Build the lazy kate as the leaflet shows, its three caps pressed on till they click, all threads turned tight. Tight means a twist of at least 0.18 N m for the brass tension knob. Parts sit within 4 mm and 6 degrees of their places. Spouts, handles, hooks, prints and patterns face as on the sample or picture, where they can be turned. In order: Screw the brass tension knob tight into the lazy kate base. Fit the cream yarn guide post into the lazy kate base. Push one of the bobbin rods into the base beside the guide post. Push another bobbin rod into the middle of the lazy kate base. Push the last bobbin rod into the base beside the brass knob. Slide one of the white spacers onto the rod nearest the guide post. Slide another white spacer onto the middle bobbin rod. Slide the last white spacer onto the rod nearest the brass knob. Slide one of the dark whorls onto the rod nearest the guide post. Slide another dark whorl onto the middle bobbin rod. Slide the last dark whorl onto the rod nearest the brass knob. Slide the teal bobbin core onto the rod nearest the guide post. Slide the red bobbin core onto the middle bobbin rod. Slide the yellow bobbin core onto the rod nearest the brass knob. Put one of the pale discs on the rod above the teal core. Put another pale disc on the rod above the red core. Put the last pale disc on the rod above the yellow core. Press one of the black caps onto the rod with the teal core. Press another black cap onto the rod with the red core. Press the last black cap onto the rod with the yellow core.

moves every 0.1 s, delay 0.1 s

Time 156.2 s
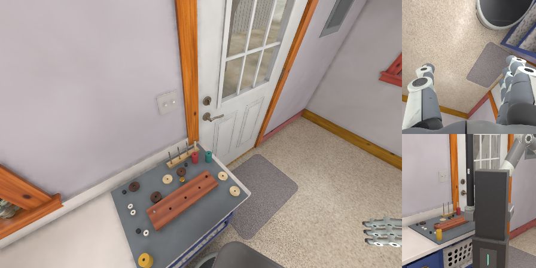C546 R669660274500600500412500548152t500408676i530590678m500590678r470590678e593536244 E529546

B500500528
B500500538
R499500501 B500500546
B500500554
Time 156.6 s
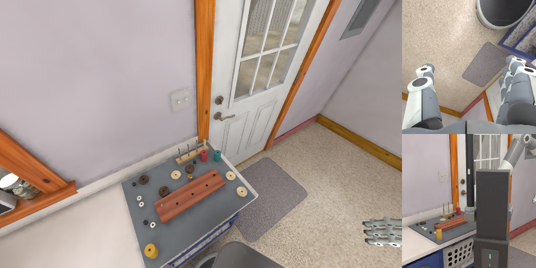C546 R669660275500600500412500548152t500408676i530590678m500590678r470590678e593536244 E529546

R500499501 B500500561
B500500567
B500500571
R499500500 B500500575
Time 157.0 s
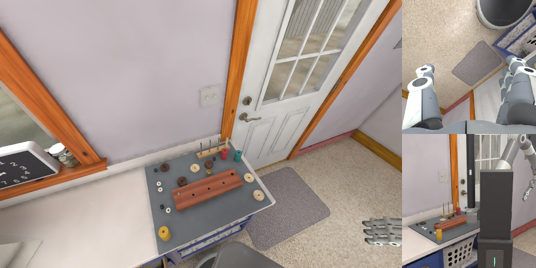C546 R669660275500600500412500547152t500408676i530590678m500590678r470590678e593536244 E529546

B500500577
B500500579
R500500500 B500500579
B500500577
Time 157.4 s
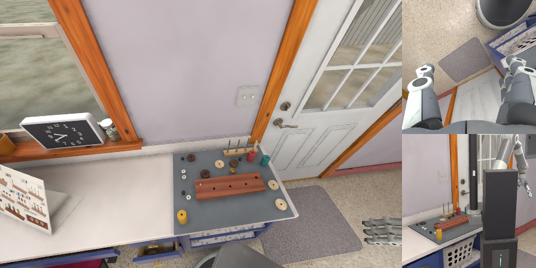C546 R669660275500600500412500548152t500408676i530590678m500590678r470590678e593536244 E529546

B500500574
R500500500 B500500570
B500500566
B500500559
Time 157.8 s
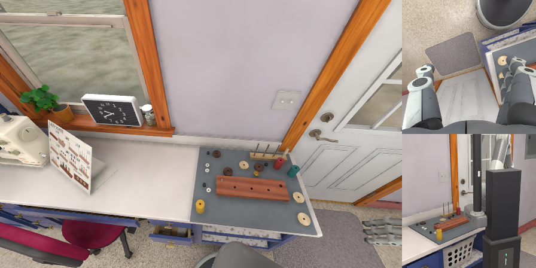C546 R669660275500600500412500548152t500408676i530590678m500590678r470590678e593536244 E529546

B500500552
R500500499 B500500543
B500500535
B500500526
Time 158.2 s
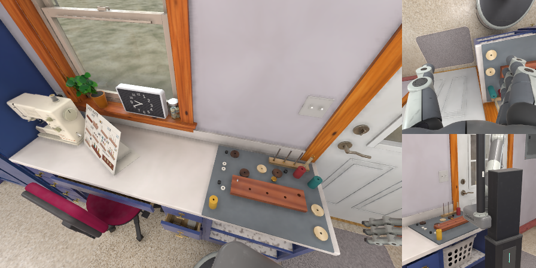C546 R669660275500600500412500548152t500408676i530590678m500590678r470590678e593536244 E529546

B500500516
R501500499
hold
hold
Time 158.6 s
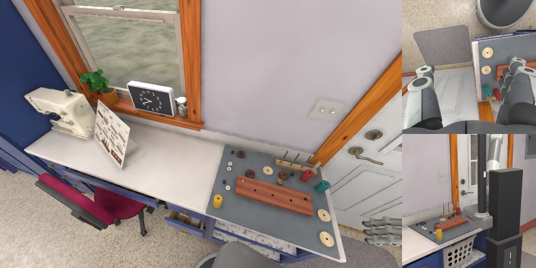C546 R669660275500600500412500548152t500408676i530590678m500590678r470590678e593536244 E529546

hold
hold
E492501
E468507
E435514
